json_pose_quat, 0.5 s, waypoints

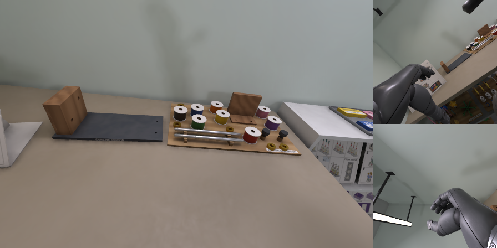R 434 -344 1329, 19 69 70, 98 -9 -17, 23, tips 15 28 124, 21 66 125, 4 66 125, -12 67 122, -28 69 109. L 199 330 1067, 45 -21 -87, -78 37 -50, 96, tips 15 12 123, 21 -106 124, 4 -106 125, -13 -107 122, -28 -104 102. Base. Head -24 20. Camera 238 -38 1172, 71 -38 -59, -39 -91 13
{"right": {"position": [0.434, -0.344, 1.329], "rotation": [0.645, -0.333, -0.194, -0.660], "gripper": 0.023, "thumb": [0.015, 0.028, 0.124], "index": [0.021, 0.066, 0.125], "middle": [0.004, 0.066, 0.125], "ring": [-0.012, 0.067, 0.122], "little": [-0.028, 0.069, 0.109]}, "left": {"position": [0.199, 0.330, 1.067], "rotation": [0.138, -0.518, 0.815, -0.218], "gripper": 0.096, "thumb": [0.015, 0.012, 0.123], "index": [0.021, -0.106, 0.124], "middle": [0.004, -0.106, 0.125], "ring": [-0.013, -0.107, 0.122], "little": [-0.028, -0.104, 0.102]}, "base": [0.000, 0.000, 0.000], "head": [-0.421, 0.344]}

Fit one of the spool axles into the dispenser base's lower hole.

{"right": {"position": [0.449, -0.429, 1.322], "rotation": [0.834, 0.042, 0.151, -0.529], "thumb": [0.015, 0.028, 0.125], "ring": [-0.012, 0.066, 0.122]}, "left": {"position": [0.199, 0.329, 1.067]}}
